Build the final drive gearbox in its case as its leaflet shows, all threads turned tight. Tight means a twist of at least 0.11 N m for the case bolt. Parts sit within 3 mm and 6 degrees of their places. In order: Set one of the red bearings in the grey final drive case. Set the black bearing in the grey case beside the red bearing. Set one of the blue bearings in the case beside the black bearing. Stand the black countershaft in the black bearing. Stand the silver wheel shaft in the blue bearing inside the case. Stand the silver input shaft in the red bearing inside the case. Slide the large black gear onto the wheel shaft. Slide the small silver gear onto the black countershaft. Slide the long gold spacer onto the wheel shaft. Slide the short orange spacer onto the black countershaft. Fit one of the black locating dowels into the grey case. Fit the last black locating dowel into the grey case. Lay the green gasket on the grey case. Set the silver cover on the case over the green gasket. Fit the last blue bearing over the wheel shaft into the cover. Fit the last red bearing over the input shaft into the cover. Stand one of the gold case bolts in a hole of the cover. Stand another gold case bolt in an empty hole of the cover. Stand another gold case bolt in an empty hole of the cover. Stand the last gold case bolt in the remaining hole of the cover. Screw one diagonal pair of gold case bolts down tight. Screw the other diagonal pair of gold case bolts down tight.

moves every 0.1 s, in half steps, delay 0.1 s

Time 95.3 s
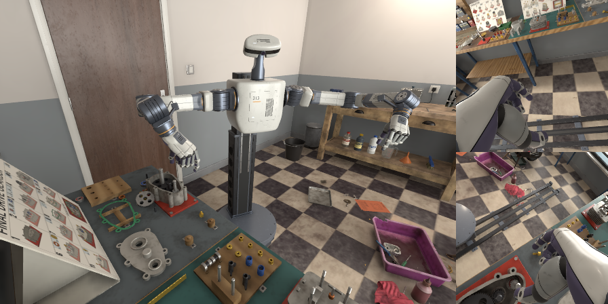C524 R457591421483596524594523473052t515501624i516593625m506544574r490540566l479539560e412552487 L669589471471595509533501594041t515492624i515415626m507456574r490460566l478461560e678559566

R391524496505510506500
R397532498507510505500
R405548498507510505500
R417566497507510505500
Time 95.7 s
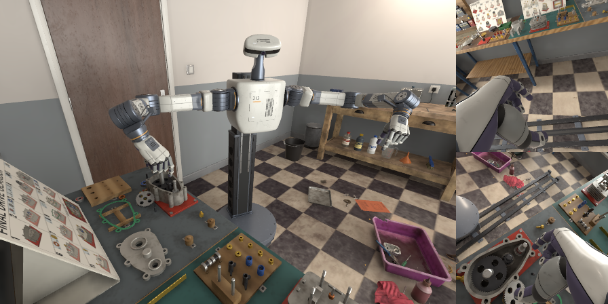C524 R435596420482594529591527468052t515501624i516593625m506544574r490540566l479539560e410553490 L670589471471595509533501594041t515492624i515415626m507456574r490460566l478461560e678559566

R439574497507510505500
R463574497507508505500
R479566498504506505500
R494554498501504503500
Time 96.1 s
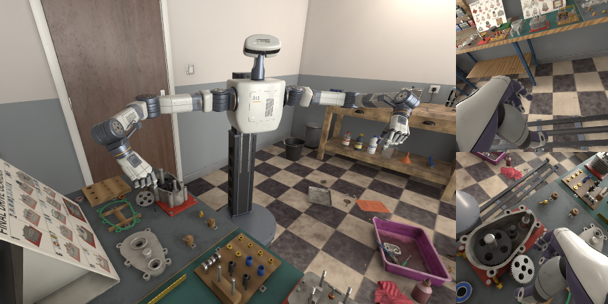C524 R421610420482592535587532463052t515501624i516593625m506544574r490540566l479539560e411554489 L669589471471595510533501594041t515492624i515415626m507456574r490460566l478461560e678559566

R500534500500502500500
hold
R500502500
hold
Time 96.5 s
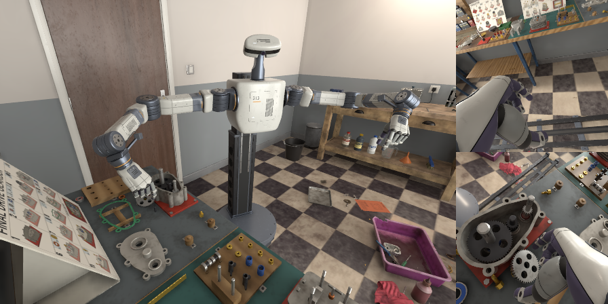C524 R421618420482591537586533461052t515501624i516593625m506544574r490540566l479539560e411555488 L670589471471595510533501594041t515492624i515415626m507456574r490460566l478461560e678559566

hold
R500500500
R500504500
R500516500
R501526498
R501530498
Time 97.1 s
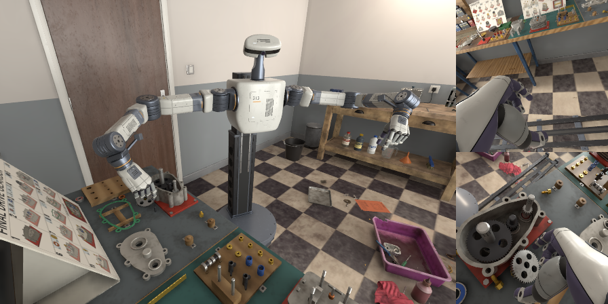C524 R421620420482591537586533461052t515501624i516593625m506544574r490540566l479539560e411555488 L670589471471595510533501594041t515492624i515415626m507456574r490460566l478461560e678559566

R501528498
R501524498
R501516498
R501508498
